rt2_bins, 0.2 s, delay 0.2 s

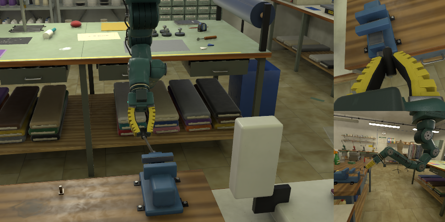R 439 -49 113, 76 -1 -65, 0 -100 2, 14. Base. Camera 1467 -145 656, -90 15 -41, 16 99 1

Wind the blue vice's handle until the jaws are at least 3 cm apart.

0 128 154 106 128 128 128 244 128 128 128
